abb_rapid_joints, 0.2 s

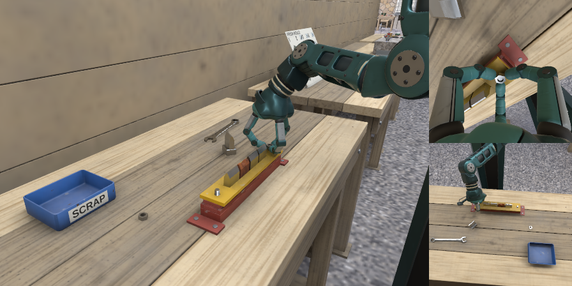R joints 58 -13 105 32 -67 125, 268 -196 48, 0 0 -100, -99 15 0, 18, tips 0 -18 136, 15 9 136, -15 8 136. Torso joints 811. Base. Camera 302 563 389, 13 -91 -40, -99 -15 1
MoveAbsJ [57.5,-12.9,104.9,31.8,-66.9,124.7], vmax, fine, tool0;
g_MoveTo 18.5;
Set_thumb [0.0,-17.8,135.8];
Set_index [15.5,8.9,136.1];
Set_middle [-14.7,8.5,135.8];
Set_torso [811.2];
Set_base [0.0,0.0,0.0];

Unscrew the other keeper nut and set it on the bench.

MoveAbsJ [53.0,-15.3,106.9,20.4,-56.5,147.2], vmax, fine, tool0;
g_MoveTo 0.0;
Set_thumb [0.0,-12.2,132.8];
Set_index [8.2,5.3,132.1];
Set_middle [-8.2,4.8,131.8];
Set_base [0.1,0.0,0.0];
